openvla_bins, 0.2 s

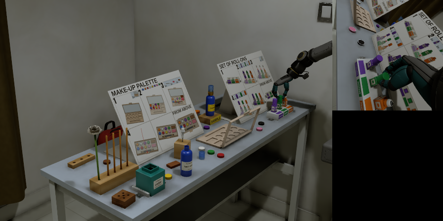R 558 -66 2078, 1 94 34, -100 -2 7, 12, tips 12 25 104, 17 51 106, 3 48 105. Base. Camera 739, 0 -94 -34

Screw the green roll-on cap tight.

129 129 128 128 194 152 1 128 128 128 128 128 128 128 128 128 128 128 128
